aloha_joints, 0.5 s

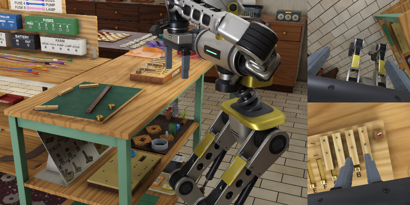R joints 89 137 -83 62 -82 78 -30, -46 -773 882, 24 -24 -94, -71 -71 1, 24. L joints 125 45 -89 114 123 -103 72, 333 161 1040, 0 0 -100, 0 -100 0, 110. Torso joints 291. Base. Camera 845 1227 1371, -35 -87 -35, -93 38 1
[2.177, 0.793, -1.548, 1.982, 2.154, -1.803, 1.263, 1.00, 1.551, 2.386, -1.456, 1.088, -1.439, 1.363, -0.522, 0.22, 0.291, 0.000, 0.000, 0.000]

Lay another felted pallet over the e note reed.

[2.177, 0.794, -1.548, 1.981, 2.154, -1.803, 1.263, 1.00, 1.544, 2.387, -1.447, 1.092, -1.434, 1.370, -0.519, 0.22, 0.291, 0.000, 0.000, 0.008]
